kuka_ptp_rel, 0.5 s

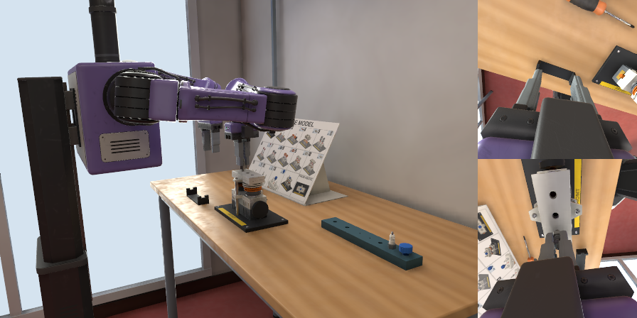R joints 82 19 96 102 -57 -117 -153, 426 12 172, 0 0 -100, -100 -7 0, 10. L joints 127 64 49 123 -54 -91 88, 422 259 181, 0 0 -100, 16 -99 0, 50. Torso joints 795. Base. Camera -106 -1069 416, 43 88 -19, 90 -44 -4

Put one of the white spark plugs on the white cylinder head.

R: PTP_REL {A1 -0.48, A2 0.02, A3 -0.26, A4 -0.12, A5 -0.77, A6 0.48, A7 -0.40}
R: GRIP(0.0)
L: PTP_REL {A1 -0.07, A2 -0.04, A3 0.01, A4 -0.13, A5 0.01, A6 0.04, A7 -0.11}
